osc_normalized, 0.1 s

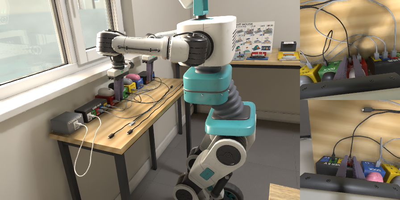R 480 -324 41, 12 -1 -99, 8 100 0, 18. L 507 35 40, 13 0 -99, 7 100 0, 20. Base. Camera -148 1071 471, 39 -85 -36, -92 -38 -9

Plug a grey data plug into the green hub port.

[-0.020, -0.004, 0.051, -0.001, -0.002, -0.014, 0.61, -0.016, -0.001, 0.050, 0.000, -0.005, 0.013, 0.60, 0.000, 0.000, 0.000]
